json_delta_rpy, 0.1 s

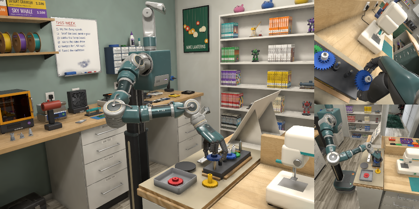R 542 -228 103, -1 0 -100, 100 -8 -1, 57, tips 15 10 125, 24 81 126, 6 81 125, -10 40 62, -21 40 56. Base. Camera 990 -1192 550, -59 78 -20, 80 60 -5

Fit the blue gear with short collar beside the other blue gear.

{"arm": {"position": {"x": 0.4, "y": -0.1, "z": 0.6}, "grip": 0.44, "ring": {"ring_x": 0.1, "ring_y": -0.1, "ring_z": -1.6}}}
